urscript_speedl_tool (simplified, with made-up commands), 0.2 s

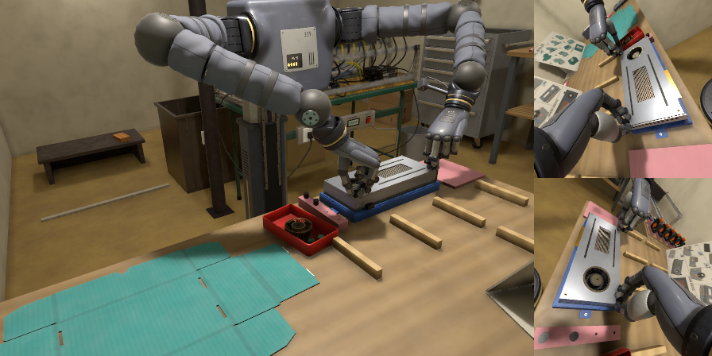R 178 394 759, 0 100 1, 99 0 15, 4, tips 15 35 124, 24 54 125, 7 54 126, -10 42 56, -22 42 51. L 398 395 887, 0 100 0, 68 0 73, 4, tips 15 -36 125, 23 -54 126, 6 -54 125, -10 -43 56, -22 -41 51. Base. Camera 468, -2 43 90, 100 4 0

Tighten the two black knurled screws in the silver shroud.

right: speedl(in_tool([0.003, -0.003, 0.001, 0.01, -0.01, 0.81]), a=5)
right: rq_move(255)
right: set_thumb([0.000, 0.000, 0.000])
right: set_index([0.000, 0.000, 0.000])
right: set_middle([0.000, 0.000, 0.000])
right: set_ring([0.000, 0.000, 0.000])
right: set_little([0.000, 0.000, 0.000])
left: speedl(in_tool([0.004, 0.004, -0.004, 0.03, 0.01, 0.82]), a=5)
left: rq_move(255)
left: set_thumb([0.000, 0.000, 0.000])
left: set_index([0.000, 0.000, 0.000])
left: set_middle([0.000, 0.000, 0.000])
left: set_ring([0.000, 0.000, 0.000])
left: set_little([0.000, 0.000, 0.000])
set_base([0.000, 0.000, 0.00])
